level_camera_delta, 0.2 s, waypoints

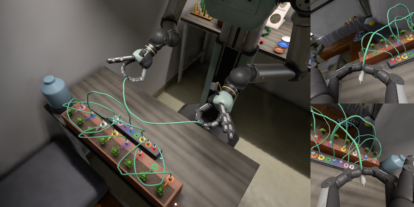R -125 618 663, -64 47 -61, -76 -46 45, 0, tips 0 -10 128, 23 101 130, 0 6 130, -23 103 128. L 167 613 416, -64 34 -69, -54 44 72, 0, tips 0 11 129, 23 -103 129, 0 -7 132, -23 -103 128. Base. Camera 855, 0 76 64, 100 0 0

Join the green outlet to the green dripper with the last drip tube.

R505501480481506500500t500518486i500501499m500470473r500500500 L482500484502497514499t500496498i500500500m500507496r500500500 B500500500
